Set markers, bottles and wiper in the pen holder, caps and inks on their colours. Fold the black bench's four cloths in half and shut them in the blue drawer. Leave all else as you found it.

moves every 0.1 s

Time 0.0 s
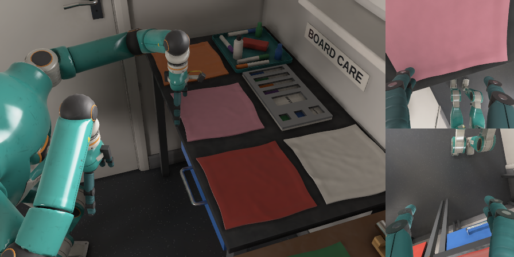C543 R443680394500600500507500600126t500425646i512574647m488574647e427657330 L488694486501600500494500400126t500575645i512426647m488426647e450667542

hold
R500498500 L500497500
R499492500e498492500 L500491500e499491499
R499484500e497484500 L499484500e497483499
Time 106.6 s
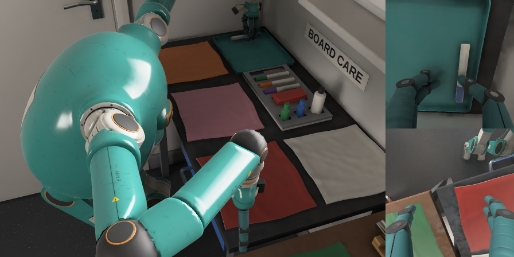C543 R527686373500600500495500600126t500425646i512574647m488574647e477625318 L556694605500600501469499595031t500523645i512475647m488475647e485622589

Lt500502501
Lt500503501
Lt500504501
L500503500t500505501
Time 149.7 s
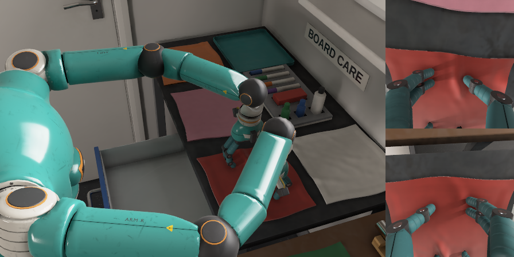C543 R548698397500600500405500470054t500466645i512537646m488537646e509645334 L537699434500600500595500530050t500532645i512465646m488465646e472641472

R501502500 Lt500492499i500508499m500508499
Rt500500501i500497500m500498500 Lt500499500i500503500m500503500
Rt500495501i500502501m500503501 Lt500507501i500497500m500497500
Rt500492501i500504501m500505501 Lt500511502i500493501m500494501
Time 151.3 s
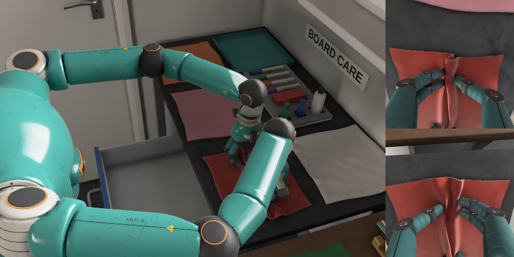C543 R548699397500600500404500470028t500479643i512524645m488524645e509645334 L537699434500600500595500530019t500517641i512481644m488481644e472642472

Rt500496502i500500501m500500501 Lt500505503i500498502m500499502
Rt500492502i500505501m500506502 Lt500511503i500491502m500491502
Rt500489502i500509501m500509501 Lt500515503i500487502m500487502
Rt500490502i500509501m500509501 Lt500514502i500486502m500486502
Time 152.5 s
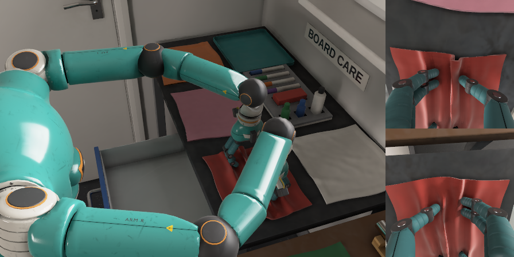C543 R548699397500600500404500470032t500477643i512526645m488525645e509645334 L536699434500600500595500530029t500521643i512475645m488476645e472641472

Rt500516496i500485497m500486497 Li500517496m500516496
Rt500506499i500491499m500492499 Lt500494499i500509499m500509499
Rt500500502i500497501m500497501 Lt500500502m500503501
Rt500495503i500502502m500502502 Lt500505504i500498502m500498502
Rt500491503i500507502m500507502 Lt500511504i500492502m500492502
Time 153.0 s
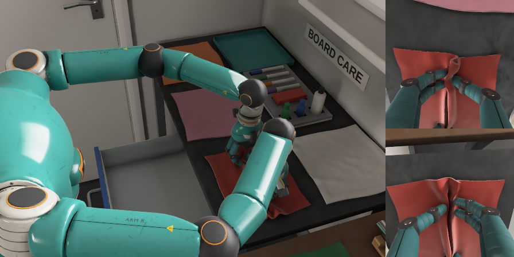C543 R548699397500600500404500470013t500485642i512516644m488516644e509645334 L537699434500600500595500530010t500513641i512486644m488486644e472642472

Rt500488503i500510502m500510502 Lt500514504i500488503m500488503
Rt500488503i500511502m500511502 Lt500513503i500488503m500488503
Rt500490502i500510502m500510502 Lt500511502i500489502m500489502
Rt500492502i500509502m500509502 Lt500510501i500491501m500491501
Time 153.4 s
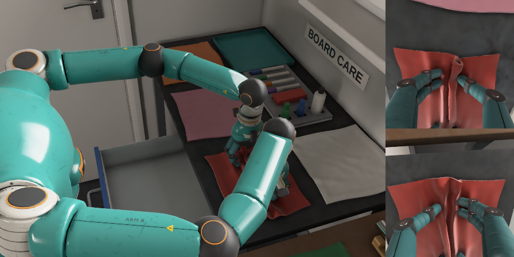C543 R548699397500600500404500470032t500474645i512523646m488523646e509645334 L537699434500600500595500530031t500525645i512477646m488477646e472641472

Ri500508502m500508502 Lt500508501i500492501m500492501
Rt500498500i500504501m500504501 Lt500503501i500497501m500497501
Rt500506498i500496499m500496499 Lt500493499i500505499m500505499
Rt500514496i500491498m500490498 Lt500483496i500513497m500513497
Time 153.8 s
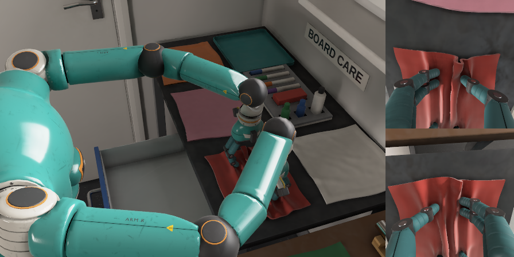C543 R548698397500600500404500470037t500472645i512525646m488526646e509645334 L537699434500600500595500530038t500528645i512474646m488473646e472641472

Rt500520494i500486496m500486496 Lt500476492i500519495m500519495
Ri500486497m500487497
Rm500491498 Lt500492497i500509498m500509498
Rt500501501i500496500m500496500 Lt500500502i500502501m500503501
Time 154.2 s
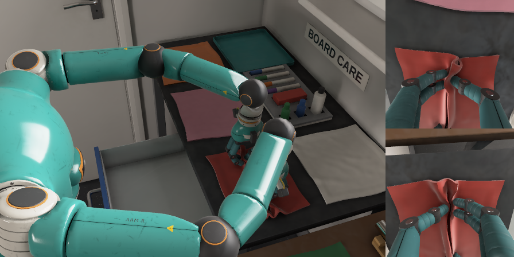C543 R548699397500600500404500470007t500489640i512514644m488513643e509645334 L537699434500600500595500530006t500510640i512488643m488487643e472642472

Rt500499502i500498501m500499501 Lt500501502i500501501m500501501
Rt500497503i500500501m500501501 Lt500503502i500499501m500499501
Rt500493503i500504502m500505502 Lt500507503i500495502m500495502
Rt500490503i500507502m500507502 Lt500509503i500492502m500493502
Rt500491503i500507502m500507502 Lt500509503i500492502m500493502
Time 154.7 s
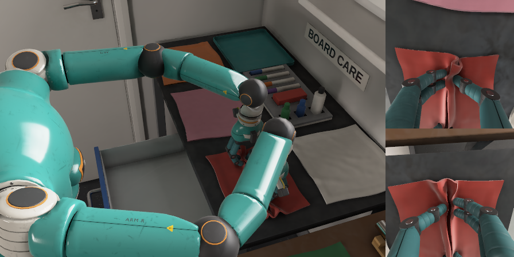C543 R548699397500600500404500470013t500484644i512515645m488515645e509645334 L537699434500600500595500530013t500515644i512486645m488485645e472641472

Rt500492502i500508502m500507502 Lt500508502i500492502m500493502
Rt500497501i500503501m500504501 Lt500505502i500495502m500495502
Rt500503499i500499500m500499500 Lt500503501i500497501m500497501
Rt500509498i500494499m500495499 Lt500496499i500502499m500502499
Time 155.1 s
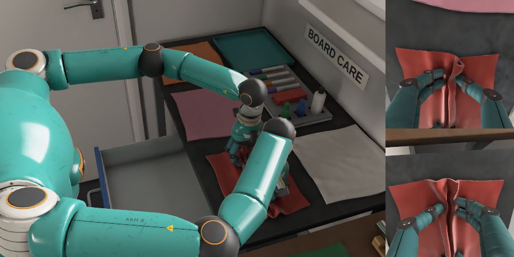C543 R548699397500600500404500470021t500480645i512517646m488518646e509645334 L537699434500600500595500530021t500520645i512481646m488482646e472641472

Rt500514495i500490497m500491497 Lt500491497i500506498m500506498
Rt500515494i500488496m500489496 Lt500487495i500510497m500510497
Rt500514494i500487496m500488496 Lt500482492i500514495m500515495
Rt500513495i500487496m500489497 Lt500484493i500514495m500514495
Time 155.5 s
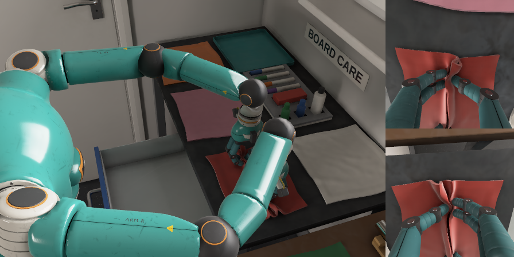C543 R548699397500600500404500470005t500490642i512512645m488512644e509645334 L537699434500600500595500530006t500510642i512488644m488488644e472642472

Rt500513494i500487495m500488496 Lt500486493m500513495
Rt500514493i500486494m500488495 Lt500486493i500512496m500513495
Rt500515493i500485494m500487495 Lt500485493
hold
Li500512495m500513495
Rt500516492i500485494m500487495
Li500513495m500514495
Rm500486494
Ri500484493 Lt500484492
Lm500514494
Li500513495
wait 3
Lt500483492
hold
Li500514494m500515494
hold
R501501500
R501498500 L501497500t500483491
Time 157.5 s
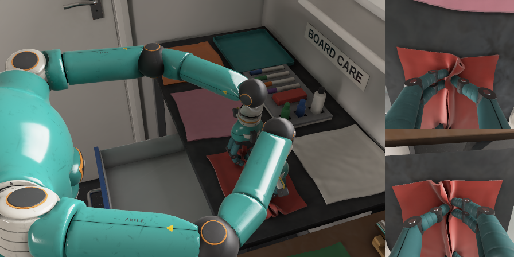C543 R548699397500600500404500470003t500491643i512511645m488510645e509645334 L537699434500600500595500530004t500510643i512489645m488489645e472641472

R501493500 L501493500
R501489500 L500489500
R500486499 L500486501
R500485499 L500485501
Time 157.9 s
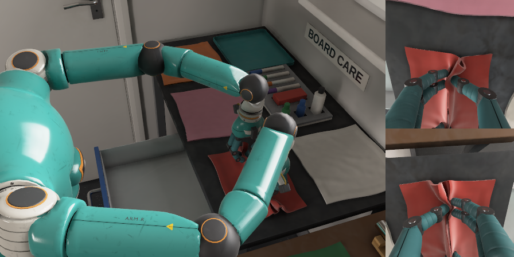C543 R548694397500600500404500470002t500491643i512510645m488510645e509643334 L537694434500600500595500530004t500510643i512489645m488489645e472639472

R500485500 L500485501
R500486500 L500485501
R500485499 L500485500
R501485499 L500486500
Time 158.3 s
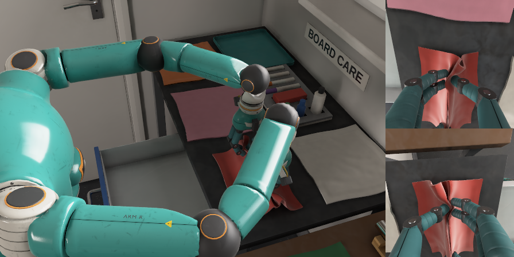C543 R548688397500600500404500470002t500491643i512510645m488510645e509640334 L537688434500600500595500530004t500510643i512489645m488489645e472636471

R501486499 L500486500
R500486500e500490501 L500485501
R500485500e500489502 L500485501
R500486499 L500485501
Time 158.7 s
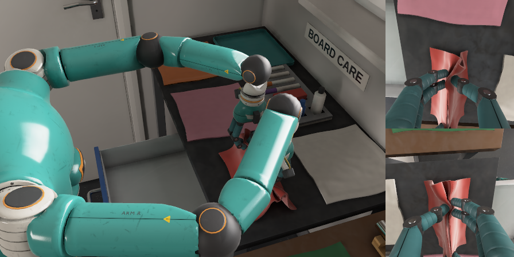C543 R548681397500600500404500471002t500491643i512510645m488510645e509636335 L537681434500600500595500530004t500510643i512489645m488489646e472632471

R500486499 L500485500
R501486499 L500486500
R501485500 L500485501
R500485500 L500485501
